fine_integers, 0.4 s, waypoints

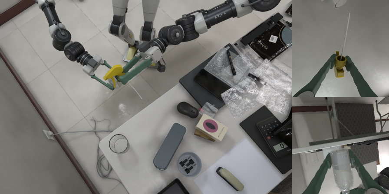R 574 90 24, 34 92 -21, -94 34 0, 49. L 640 188 275, 87 -50 3, 37 67 65, 25. Camera 906 405 985, -29 -15 -94, -28 96 -7
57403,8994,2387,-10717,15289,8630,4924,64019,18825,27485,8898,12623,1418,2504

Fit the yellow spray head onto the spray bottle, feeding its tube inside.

57387,8998,2414,-10717,15286,8633,4637,61630,15538,28263,6290,13448,-3492,1970
